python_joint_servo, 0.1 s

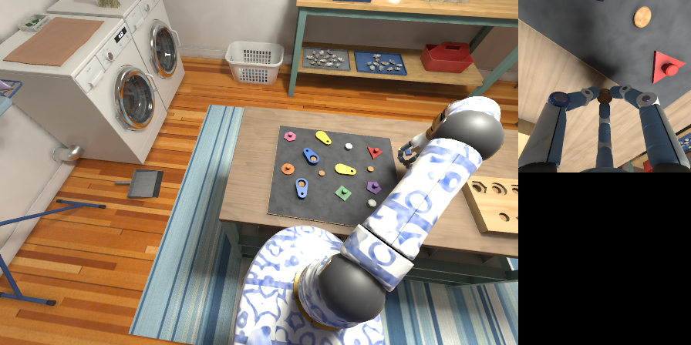R joints 35 59 -2 63 2 57 -40, 548 -351 74, 1 0 -100, 100 6 1, 19, tips 0 -17 146, 15 9 146, -16 9 146. Torso joints 543. Base. Camera 8 159 777, 52 6 -85, 12 -99 0
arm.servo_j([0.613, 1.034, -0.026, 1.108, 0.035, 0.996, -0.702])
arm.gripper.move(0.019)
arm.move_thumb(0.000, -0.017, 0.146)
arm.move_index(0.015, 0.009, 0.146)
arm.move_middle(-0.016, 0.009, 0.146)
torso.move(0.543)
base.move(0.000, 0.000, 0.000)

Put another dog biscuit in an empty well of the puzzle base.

arm.servo_j([0.697, 1.075, -0.026, 1.023, 0.032, 1.037, -0.780])
arm.gripper.move(0.005)
arm.move_thumb(0.000, -0.012, 0.144)
arm.move_index(0.007, 0.004, 0.142)
arm.move_middle(-0.009, 0.005, 0.143)
